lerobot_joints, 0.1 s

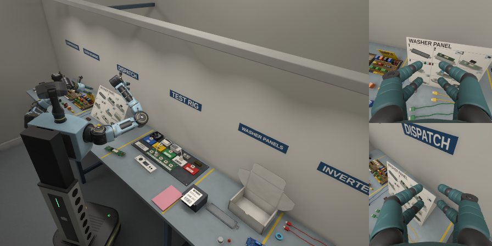R joints 89 43 -49 108 62 -90 130, 573 -155 419, 79 20 -58, 24 -97 0, 27, tips 19 -22 131, 19 22 131, -19 21 131, -19 -21 131. L joints 67 42 -37 118 49 -90 128, 570 155 341, 79 -20 -57, -25 -97 0, 29, tips 19 23 131, 19 -23 131, -19 -23 131, -19 23 131. Torso joints 709. Base. Camera -891 -958 1219, 81 17 -57, 24 -97 5
{"right_j1.pos": 89.4, "right_j2.pos": 43.1, "right_j3.pos": -48.9, "right_j4.pos": 107.9, "right_j5.pos": 61.6, "right_j6.pos": -89.8, "right_j7.pos": 130.4, "right_grip.pos": 24, "right_thumb_x.pos": 18.8, "right_thumb_y.pos": -21.9, "right_thumb_z.pos": 130.8, "right_index_x.pos": 18.6, "right_index_y.pos": 21.7, "right_index_z.pos": 130.7, "right_middle_x.pos": -18.6, "right_middle_y.pos": 21.0, "right_middle_z.pos": 131.2, "right_ring_x.pos": -18.6, "right_ring_y.pos": -21.4, "right_ring_z.pos": 130.8, "left_j1.pos": 66.7, "left_j2.pos": 41.6, "left_j3.pos": -37.0, "left_j4.pos": 118.0, "left_j5.pos": 48.9, "left_j6.pos": -89.9, "left_j7.pos": 128.1, "left_grip.pos": 26, "left_thumb_x.pos": 18.7, "left_thumb_y.pos": 22.8, "left_thumb_z.pos": 130.9, "left_index_x.pos": 18.6, "left_index_y.pos": -22.7, "left_index_z.pos": 131.0, "left_middle_x.pos": -18.6, "left_middle_y.pos": -23.3, "left_middle_z.pos": 130.9, "left_ring_x.pos": -18.6, "left_ring_y.pos": 22.7, "left_ring_z.pos": 130.9, "t1.pos": 708.6, "forward.pos": 0.0, "left.pos": 0.0, "turn_left.pos": 0.0}

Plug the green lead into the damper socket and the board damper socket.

{"right_j1.pos": 89.3, "right_j2.pos": 43.4, "right_j3.pos": -48.7, "right_j4.pos": 108.2, "right_j5.pos": 61.7, "right_j6.pos": -89.8, "right_j7.pos": 130.4, "right_grip.pos": 24, "right_thumb_x.pos": 18.8, "right_thumb_y.pos": -22.1, "right_thumb_z.pos": 130.9, "right_index_x.pos": 18.6, "right_index_y.pos": 22.3, "right_index_z.pos": 130.6, "right_middle_x.pos": -18.6, "right_middle_y.pos": 21.4, "right_middle_z.pos": 131.3, "right_ring_x.pos": -18.6, "right_ring_y.pos": -21.5, "right_ring_z.pos": 130.8, "left_j1.pos": 66.8, "left_j2.pos": 41.5, "left_j3.pos": -37.1, "left_j4.pos": 118.2, "left_j5.pos": 48.8, "left_j6.pos": -90.2, "left_j7.pos": 128.3, "left_grip.pos": 26, "left_thumb_x.pos": 18.7, "left_thumb_y.pos": 22.2, "left_thumb_z.pos": 130.6, "left_index_x.pos": 18.6, "left_index_y.pos": -22.8, "left_index_z.pos": 131.0, "left_middle_x.pos": -18.6, "left_middle_y.pos": -23.5, "left_middle_z.pos": 130.9, "left_ring_x.pos": -18.6, "left_ring_y.pos": 22.8, "left_ring_z.pos": 130.9, "t1.pos": 708.6, "forward.pos": 23.6, "left.pos": 47.9, "turn_left.pos": 4.1}
